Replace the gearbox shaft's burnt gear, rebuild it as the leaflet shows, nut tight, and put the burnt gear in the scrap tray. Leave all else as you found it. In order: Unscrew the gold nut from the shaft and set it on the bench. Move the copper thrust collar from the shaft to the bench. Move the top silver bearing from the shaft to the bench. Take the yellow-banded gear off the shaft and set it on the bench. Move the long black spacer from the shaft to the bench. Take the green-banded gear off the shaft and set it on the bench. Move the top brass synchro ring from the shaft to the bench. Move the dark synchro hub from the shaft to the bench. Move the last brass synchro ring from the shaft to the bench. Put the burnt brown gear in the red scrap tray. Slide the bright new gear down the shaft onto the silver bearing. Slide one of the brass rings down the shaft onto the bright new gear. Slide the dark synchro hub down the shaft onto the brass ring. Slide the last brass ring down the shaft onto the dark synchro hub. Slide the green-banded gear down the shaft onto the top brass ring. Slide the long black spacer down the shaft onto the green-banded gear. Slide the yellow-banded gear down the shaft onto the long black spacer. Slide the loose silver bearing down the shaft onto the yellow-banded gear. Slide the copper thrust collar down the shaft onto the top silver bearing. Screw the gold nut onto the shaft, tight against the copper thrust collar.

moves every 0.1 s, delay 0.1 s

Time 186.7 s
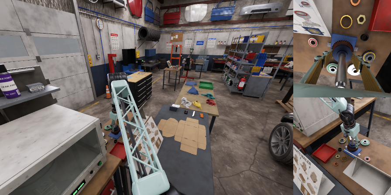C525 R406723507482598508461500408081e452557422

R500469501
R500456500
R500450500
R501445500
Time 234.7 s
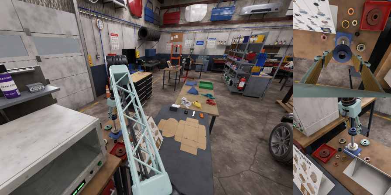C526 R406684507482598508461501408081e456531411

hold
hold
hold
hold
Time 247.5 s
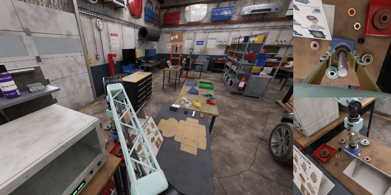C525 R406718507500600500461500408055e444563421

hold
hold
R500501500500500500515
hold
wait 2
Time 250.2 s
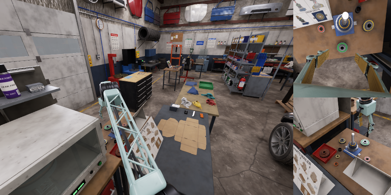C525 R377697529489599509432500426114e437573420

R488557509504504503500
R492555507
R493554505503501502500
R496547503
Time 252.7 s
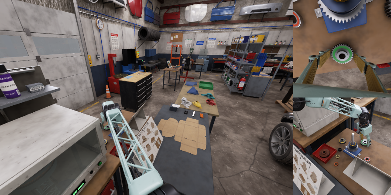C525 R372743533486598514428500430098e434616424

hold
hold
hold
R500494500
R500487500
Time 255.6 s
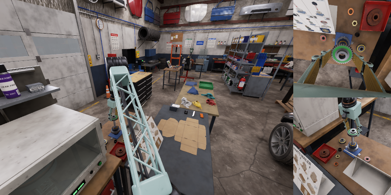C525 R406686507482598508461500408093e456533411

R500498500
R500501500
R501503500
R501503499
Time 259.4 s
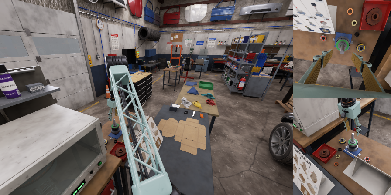C525 R406683506482598509458501409080e456530410

R503493481497513497500
R505497479497515496500
R505500477497516496500
R504504475496517496500
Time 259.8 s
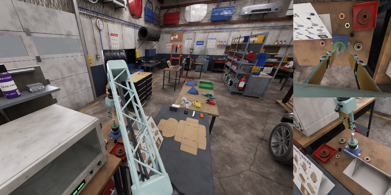C525 R407677499487599509443500418056e455522404

R505509476496517496500
R505514476496517496500
R505522476496517496500
R504531476495516496500
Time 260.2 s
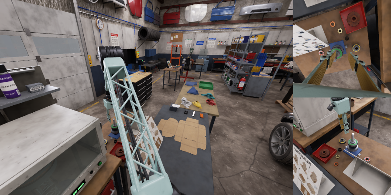C525 R410681489493600507424500435056e452519401

R504542478495515497500
R504550480496514498500
R504556484497511498500
R502557488498508499500
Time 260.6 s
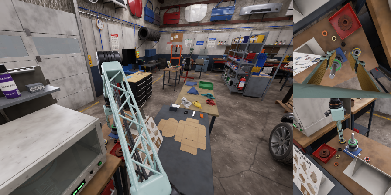C525 R411697479499600502411500454056e447527404

R501556492499505500500
R501553495500503500500
R501546497500502500500
R500537498
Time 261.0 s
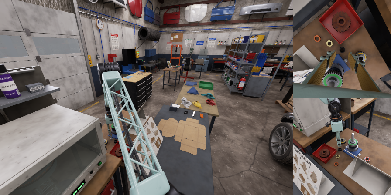C525 R412721475500600500408500462056e443542411

R500525500
R500515500
R501507500
hold
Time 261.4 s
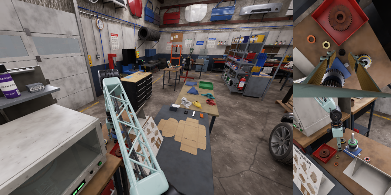C525 R412733475500600499407500463056e441551415

hold
hold
R500505500
R500511500
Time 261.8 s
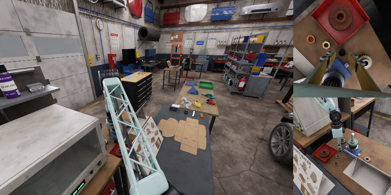C525 R412733475500600500407500463056e441551415

R500518500
R500521500
R500518499
R500511500
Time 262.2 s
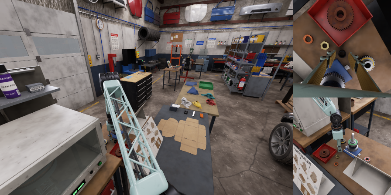C525 R412740475500600499407500463056e440557417

R500503500
R500502500
hold
R500500500500500500466
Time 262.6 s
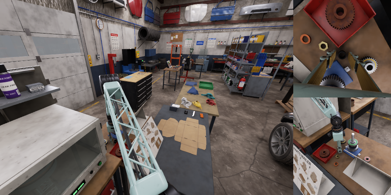C525 R412743475500600500407500463056e440559417

hold
hold
hold
hold
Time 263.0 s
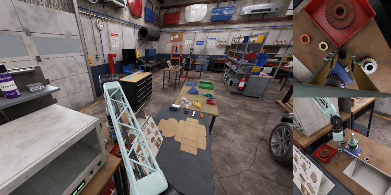C525 R412743475500600500407500463035e440559417

hold
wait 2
R500494500
R500487500
R500473500
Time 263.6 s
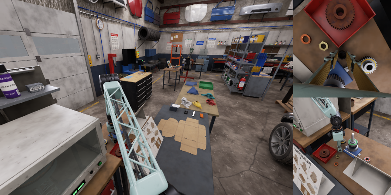C526 R412741475500600500407500463035e440558417

R500461500
R499449502499499500500
R499444504499497499500
R498442508499494499500
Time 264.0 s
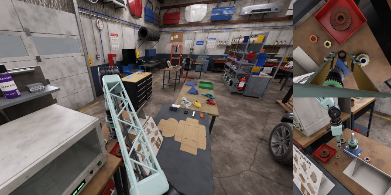C525 R412724475499600501408500462035e442546413

R498442512499492499500
R497444518498488499500
R496448523498484499500
R494455528499482500500
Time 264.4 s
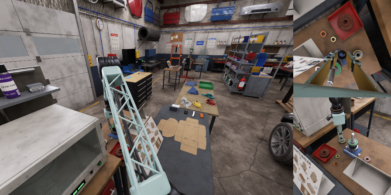C525 R411700481500600500414500449035e446532407

R494461529500481500500
R494469529500480500500
R494475529500480500500
R494481529501480500500
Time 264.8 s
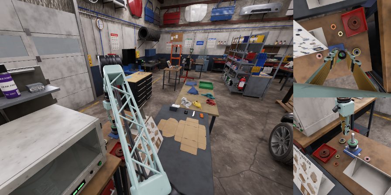C525 R409685493500600499432500427035e448530407

R494485527501481501500
R495490523501484501500
R496496519501487501500
R497507514501490500500
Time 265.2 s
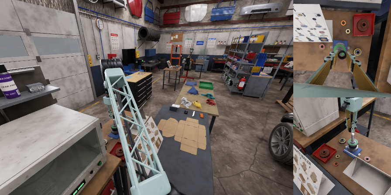C525 R407679503500600499453499412035e448535410

R498515510501493500500
R499516506
R500513502
R500507500
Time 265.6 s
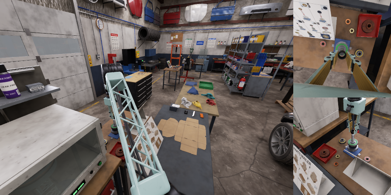C525 R406684507500600499460499408035e448542413

hold
hold
hold
hold
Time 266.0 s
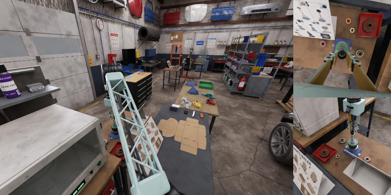C525 R406685507500600500460500408035e448542413

R500502500
R500504500
R500506500
R500505500
R500505500
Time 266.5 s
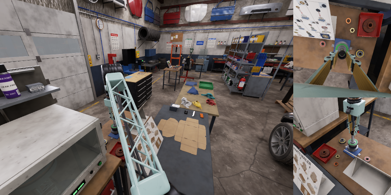C525 R406687507500600499460499408035e447543414

R500506500
R500506500
R500505500
R500503500501500500500
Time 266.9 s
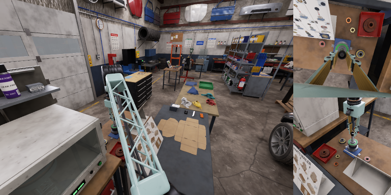C525 R406689507500600499460500408035e447545414

hold
hold
R500504500
R500510500
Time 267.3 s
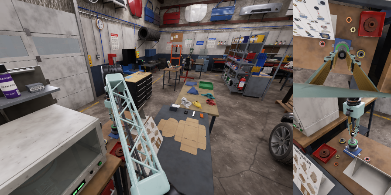C525 R406690507500600500460500408035e447544414

R500519500
R500525500
R500528500
R500526500
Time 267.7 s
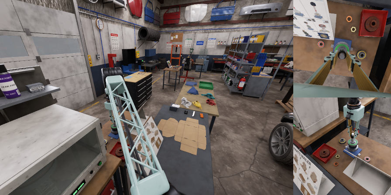C525 R406697507500600500460500408035e446549416

R500520500
R500513500
R500508500
R500505500500500500515
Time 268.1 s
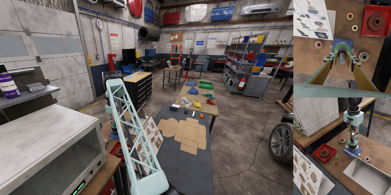C525 R406706507500600500460500408035e445554418

hold
hold
hold
hold
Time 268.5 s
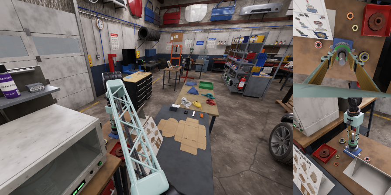C525 R406707507500600500460500408050e445555418

hold
R500495500
R500487500
R500473500
R500462500
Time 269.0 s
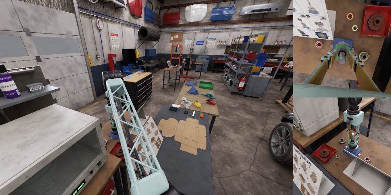C525 R406704507500600500460500408050e445554418

R500453500
R500451498499499500540
R495458492499497500540
R488468484499495500540
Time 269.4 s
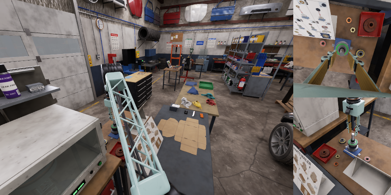C525 R406685506500600501461501408050e447542413

R479484471499491499540
R472496462499488499538
R468510457499486499500
R469518459499487499500
